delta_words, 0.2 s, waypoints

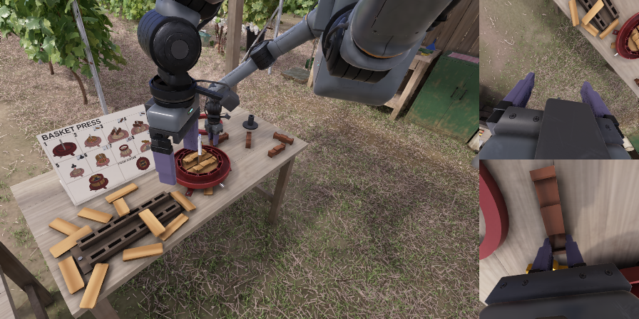R -79 802 1119, -1 100 0, 73 0 -68, 27. L -87 305 360, 0 100 0, 23 0 97, 94. Base. Camera 1610, 5 63 77, 100 -8 0

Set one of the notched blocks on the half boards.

R left 3 up 18 near 4 ccw 1 close 27 B500500500
